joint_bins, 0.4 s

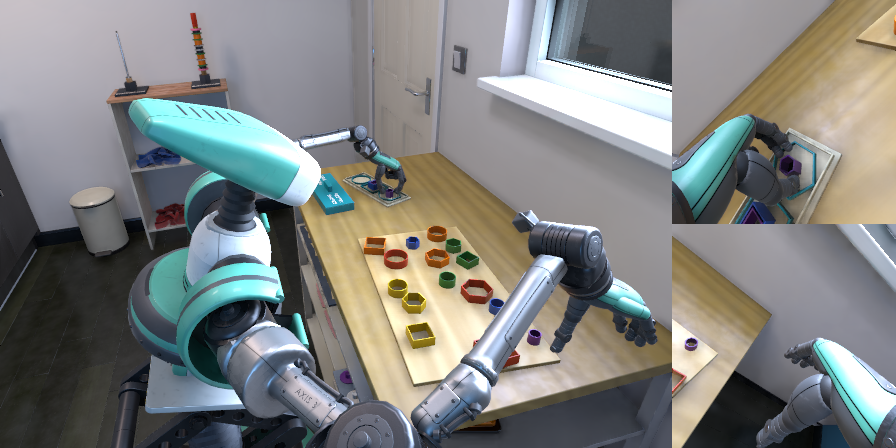R joints 122 71 -81 98 -99 79 -152, 591 -349 194, 0 0 -100, 100 -1 0, 96, tips 15 -12 123, 21 106 124, 4 106 125, -13 107 122, -28 104 102. L joints 110 75 -94 63 112 -57 -30, 609 547 30, 0 -5 -100, -98 22 -1, 32, tips 15 -23 124, 24 -70 126, 6 -70 125, -10 -40 64, -22 -39 58. Torso joints 131. Base. Camera 115 -746 696, 20 84 -50, 97 -25 -5

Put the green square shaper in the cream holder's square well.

128 128 128 128 128 128 128 255 128 128 128 128 128 128 128 128 128 128 128 128 128 128 128 142 133 132 162 95 121 181 130 128 134 128 128 122 127 128 121 128 128 128 128 128 128 129 128 128 128 128
